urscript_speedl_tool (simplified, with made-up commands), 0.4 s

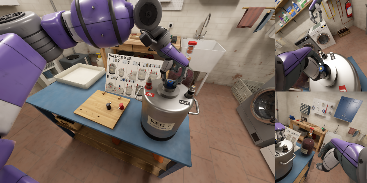R 405 131 138, -25 93 26, 21 -21 95, 20, tips 15 29 125, 24 64 125, 6 64 125, -10 40 66. L 125 210 282, 0 100 0, -100 0 8, 20, tips 14 -30 124, 24 -65 125, 6 -65 124, -10 -42 57. Base. Head 18 43. Camera 523, 0 68 74, 100 0 0

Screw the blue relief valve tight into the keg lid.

right: speedl(in_tool([0.000, 0.000, 0.000, 0.00, 0.00, 0.00]), a=5)
right: rq_move(202)
right: set_thumb([0.000, 0.000, 0.000])
right: set_index([0.000, 0.000, 0.000])
right: set_middle([0.000, 0.000, 0.000])
right: set_ring([0.000, 0.000, 0.000])
left: speedl(in_tool([0.005, -0.002, 0.000, -0.01, 0.01, -1.77]), a=5)
left: rq_move(195)
left: set_thumb([-0.001, 0.008, 0.000])
left: set_index([0.000, -0.003, 0.000])
left: set_middle([0.000, 0.000, 0.000])
left: set_ring([0.000, 0.002, 0.010])
set_base([0.000, 0.000, 0.000])
set_head([0.00, 0.00])
